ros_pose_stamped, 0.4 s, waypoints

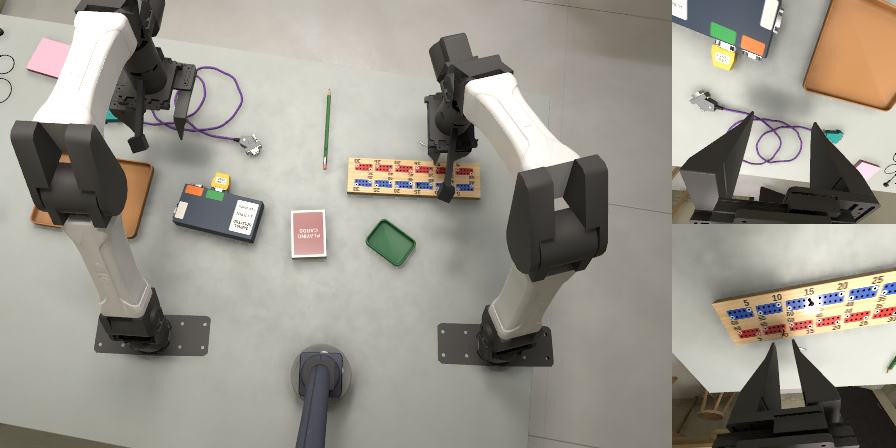R 382 -206 57, 14 0 -99, -2 100 0, 22. L 400 298 107, -7 5 -100, 6 100 5, 75. Camera -12 -29 948, 29 1 -96, 3 -100 0
right_pose: {position: {x: 0.3822, y: -0.2062, z: 0.0567}, orientation: {x: -0.010, y: 0.998, z: 0.001, w: 0.069}}
right_gripper: {position: 0.0216}
left_pose: {position: {x: 0.3999, y: 0.2984, z: 0.1070}, orientation: {x: -0.030, y: -0.999, z: -0.025, w: 0.033}}
left_gripper: {position: 0.0750}

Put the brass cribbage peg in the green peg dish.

right_pose: {position: {x: 0.3826, y: -0.2060, z: 0.0336}, orientation: {x: -0.010, y: 0.997, z: 0.003, w: 0.077}}
